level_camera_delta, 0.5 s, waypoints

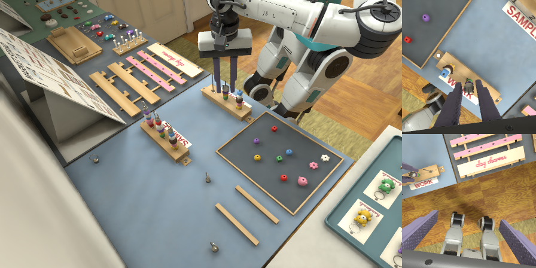R 35 303 824, 0 100 0, -30 0 95, 128. L 30 497 587, 0 100 1, -100 0 2, 28. Base. Camera 565, -6 77 64, 100 8 0

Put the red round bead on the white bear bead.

L504470491499499501501 B500500500
